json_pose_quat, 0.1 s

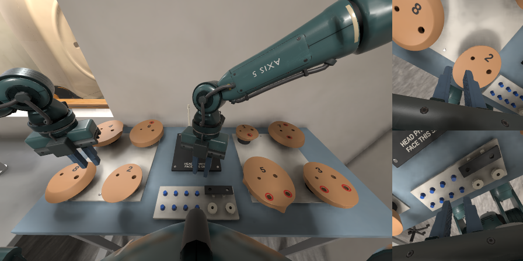R 325 -13 132, -23 8 -97, -32 -95 0, 20. L 336 296 156, 0 0 -100, 34 -94 0, 20. Base. Head 0 40. Camera 114 0 458, 76 0 -64, 0 -100 0
{"right": {"position": [0.325, -0.013, 0.132], "rotation": [0.021, -0.980, 0.159, 0.120], "gripper": 0.020}, "left": {"position": [0.336, 0.296, 0.156], "rotation": [0.000, -0.985, -0.170, 0.001], "gripper": 0.020}, "base": [0.000, 0.000, 0.000], "head": [0.001, 0.701]}

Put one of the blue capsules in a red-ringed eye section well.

{"right": {"position": [0.320, -0.008, 0.096], "rotation": [0.025, -0.977, 0.167, 0.129]}, "left": {"position": [0.336, 0.296, 0.157], "rotation": [0.000, -0.985, -0.170, 0.000]}}
